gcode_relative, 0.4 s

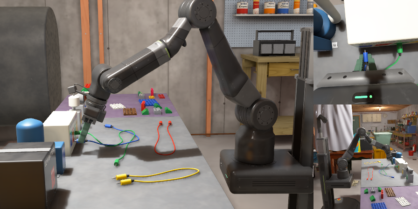R 678 142 814, 38 3 -93, 8 -100 0, 13. Base. Camera 421 1417 1189, 0 -98 -20, -100 0 -1

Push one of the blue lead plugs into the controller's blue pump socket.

G91 G1 X13.5 Y0.8 Z0.4 A0.0 B0.0 C0.0 S0.0
